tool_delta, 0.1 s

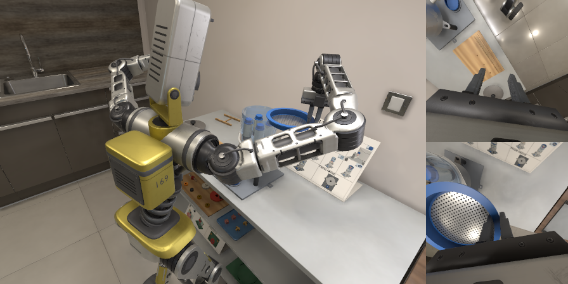R 376 379 771, 0 100 0, 95 0 -32, 13. L -120 415 1071, 1 100 -1, -99 1 14, 50. Base. Camera 767, 1 53 85, 100 -3 0

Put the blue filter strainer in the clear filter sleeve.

R535449489500500517487 L500500500500500500500 B500500500
